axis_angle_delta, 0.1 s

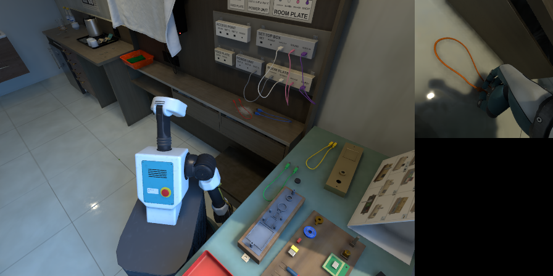R 257 -309 24, -20 4 -98, 84 -50 -20, 1, tips 18 34 107, 19 55 108, 6 45 62, -10 43 56, -22 41 51. Base. Camera -501 -353 1643, 71 16 -68, 15 -99 -7

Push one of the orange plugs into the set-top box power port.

position: 1.5 -0.7 1.4; rotation: 0.17 -0.92 -0.35 4.3; gripper: 0.0; thumb: 0.0 0.4 -0.2; index: 0.1 -0.5 -0.3; middle: 0.0 -0.1 0.1; ring: 0.0 0.0 0.0; little: 0.0 0.0 0.0
base: 0.0 0.0 0.0
